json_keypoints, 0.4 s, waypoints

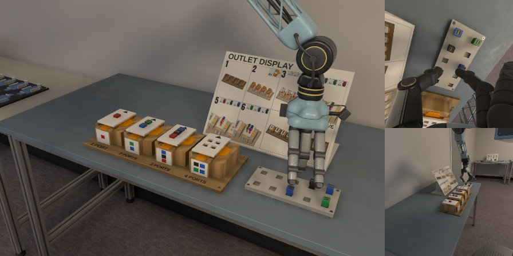R 643 -476 88, -5 -3 -100, -83 -55 6, 29, tips 0 -27 176, 30 122 159, 0 25 178, -30 125 157. Camera -120 -791 577, 66 60 -46, 68 -74 1
{"arm": {"points": [649.8, -473.2, 207.8, 663.8, -462.9, 86.6, 623.1, -489.7, 89.5], "thumb": [0.0, -26.8, 175.6], "index": [30.3, 122.4, 159.1], "middle": [0.0, 25.3, 178.2], "ring": [-30.3, 124.9, 156.7]}}

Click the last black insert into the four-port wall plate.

{"arm": {"points": [667.9, -516.7, 176.7, 686.1, -512.7, 55.7, 638.3, -524.0, 58.1], "thumb": [0.0, -26.9, 175.5], "index": [30.3, 125.1, 156.5], "middle": [0.0, 25.1, 178.6]}}
